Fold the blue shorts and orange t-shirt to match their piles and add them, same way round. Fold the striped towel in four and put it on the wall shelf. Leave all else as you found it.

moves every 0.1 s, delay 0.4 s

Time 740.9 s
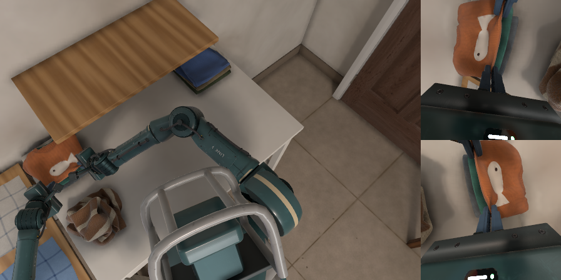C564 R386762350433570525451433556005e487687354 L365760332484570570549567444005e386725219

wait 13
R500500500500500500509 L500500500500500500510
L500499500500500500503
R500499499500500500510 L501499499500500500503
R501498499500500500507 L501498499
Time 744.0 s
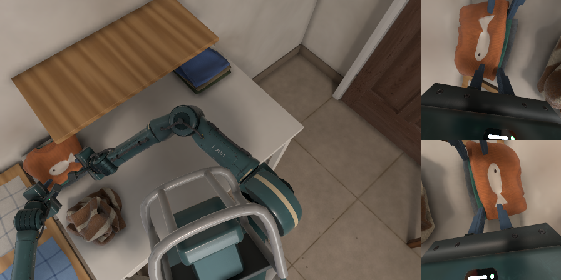C564 R387760349433570525451433556032e488685354 L366758331485570570549567444028e386724218

R516481494 L505480484
R516481494 L504480484
R516481493499500499503 L504480485499500499504
R515481494498500498500 L505480485497500498500
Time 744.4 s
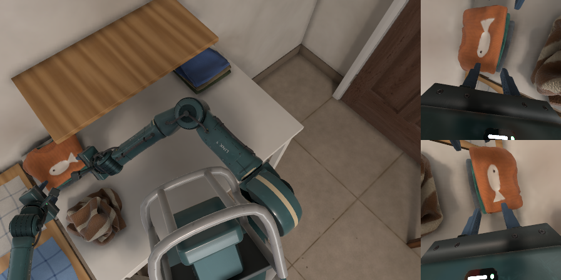C564 R394752347433570525451433556046e492678357 L368751325484570570549567444045e385720212

R515481494497500497500 L505480484497500497500
R515480494496500496500 L505480484496500497500
R515480493496500496500 L505480485496500496500
R515480493495500496500e514482500 L504479486495500496500
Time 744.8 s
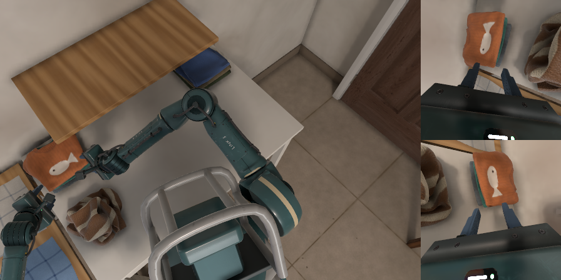C564 R400744344434571524451435557049e498670359 L370742318485571569550565443049e385715206

R515481494495500495500 L504481486495500495500
R511484495496500496500 L504484488496500496500
R508489496497500497500 L502488492497500497500
R504494498498500498500 L501494496498501498500
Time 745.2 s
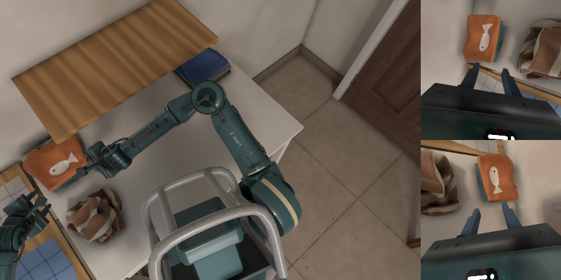C564 R407735342438576519447441561049e504663359 L372733311489576564553559439049e385711203

hold
hold
hold
hold
